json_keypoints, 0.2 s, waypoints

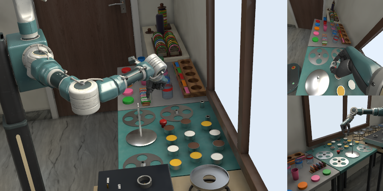R 482 -243 1006, -24 22 -94, 68 73 0, 7, tips 15 31 124, 16 61 125, 6 45 63, -10 43 56, -22 42 51. Base. Camera 23 -1631 1745, 26 85 -46, 94 -34 -9
{"arm": {"points": [511.0, -270.4, 1119.2, 472.6, -253.4, 1006.0, 491.1, -233.3, 1006.0], "thumb": [14.9, 30.5, 123.9], "index": [15.6, 61.1, 125.2], "middle": [6.4, 44.6, 62.7], "ring": [-10.1, 42.5, 55.9], "little": [-21.8, 41.6, 51.2]}, "base": [0.0, 0.0, 0.000]}

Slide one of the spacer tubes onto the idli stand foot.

{"arm": {"points": [481.5, -274.0, 1130.2, 442.1, -260.1, 1017.3, 453.0, -243.3, 1017.4], "thumb": [16.8, 43.3, 120.3], "index": [17.4, 49.6, 121.4], "middle": [6.3, 44.1, 63.4], "ring": [-10.2, 42.8, 55.5], "little": [-21.3, 41.1, 51.6]}}
